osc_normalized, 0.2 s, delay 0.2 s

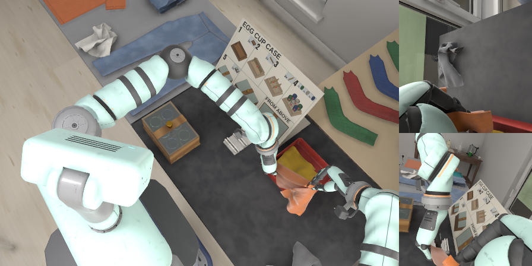R 478 -181 371, -35 27 -89, 54 84 4, 0, tips 9 35 105, 17 40 105, 3 43 107. L 485 -44 223, 48 10 -87, 43 84 34, 0, tips 12 -36 103, 18 -45 105, 3 -45 103. Base. Camera 87 -229 1228, 24 36 -90, 82 -57 0

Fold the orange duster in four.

[0.015, -0.021, -0.051, -0.002, 0.016, -0.086, 0.99, 0.000, 0.000, 0.000, 0.000, 0.000, 0.000, 0.000, 0.000, 0.000, 0.005, 0.054, 0.040, 0.068, 0.056, -0.053, 1.00, 0.000, 0.000, 0.000, 0.000, 0.000, 0.000, 0.000, 0.000, 0.000, 0.000, 0.000, 0.000]
